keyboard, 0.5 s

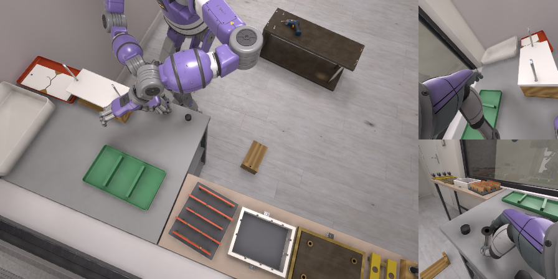R -163 920 510, 53 85 1, 1 0 -100, 20, tips 15 29 125, 21 64 126, 4 65 126, -13 62 122. L -266 725 363, -5 100 -2, 97 5 25, 96, tips 15 37 106, 21 -130 107, 4 -131 108, -13 -131 104. Base. Camera 1721, 3 94 35, 100 -3 0

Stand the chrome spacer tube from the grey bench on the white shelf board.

R> f1 x18 thumb 1 14 -6 index -1 -7 -3 middle 0 -1 -1 ring 0 -1 0
